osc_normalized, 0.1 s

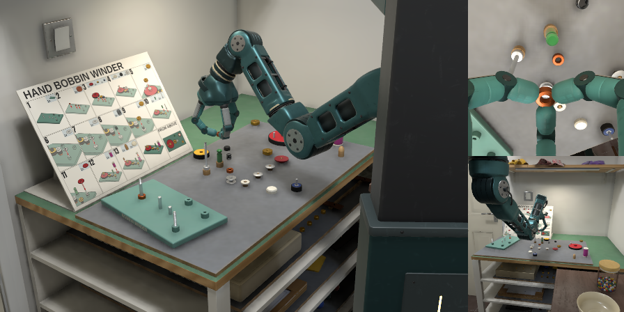R 421 390 107, 0 -2 -100, -10 -99 2, 14, tips 0 -16 136, 13 8 136, -13 7 136. Base. Camera -954 266 664, 91 6 -40, 6 -100 -2

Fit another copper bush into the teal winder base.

[-0.087, 0.065, 0.000, -0.007, 0.003, 0.115, 1.00, 0.000, 0.000, 0.000, 0.000, 0.000, 0.000, 0.000, 0.000, 0.000, 0.000, 0.000, 0.000]
